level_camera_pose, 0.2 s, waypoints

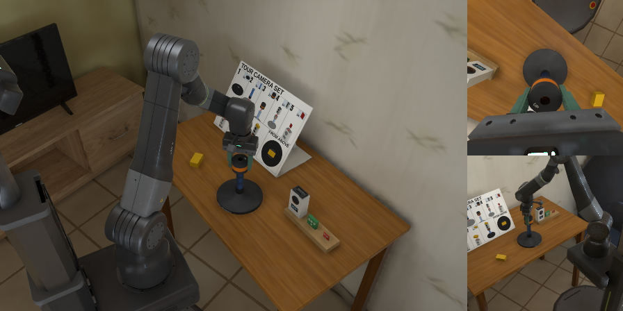R 23 1002 1047, 0 100 0, -97 0 25, 56. Base. Camera 1165, 0 68 74, 100 0 0
R506751512500600500403500525056 B500500500

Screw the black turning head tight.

R506750512500600500403500525071
